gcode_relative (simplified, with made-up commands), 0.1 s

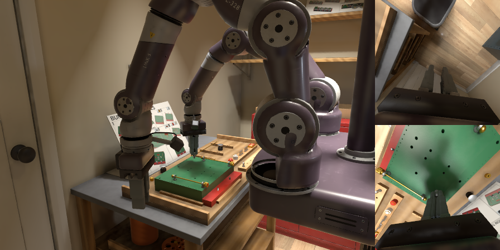R 505 -202 123, -1 -1 -100, 66 75 -1, 5. L 347 275 180, 0 0 -100, -40 92 1, 20. Base. Camera -58 684 494, 54 -81 -24, -84 -55 -3

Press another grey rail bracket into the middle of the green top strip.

T1 G91 G1 X10.3 Y14.3 Z-4.4 A0.0 B0.1 C3.5 S0.0
